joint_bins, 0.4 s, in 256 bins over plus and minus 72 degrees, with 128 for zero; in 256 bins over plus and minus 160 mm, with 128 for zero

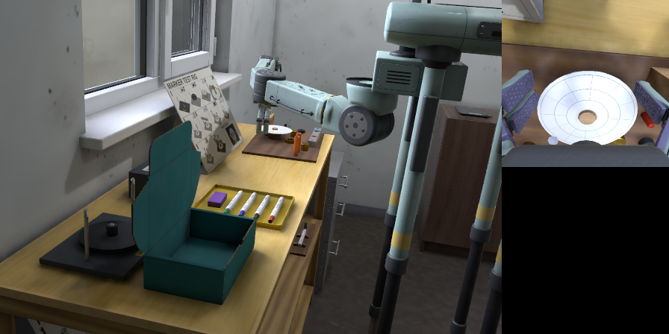R joints 28 95 89 55 -93 -93 -90, 603 -553 43, 0 0 -100, 12 -99 0, 116. Torso joints 618. Base. Camera 233 1313 521, 20 -93 -32, -97 -24 7

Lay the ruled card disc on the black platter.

128 128 128 128 128 128 128 234 128 128 128 128
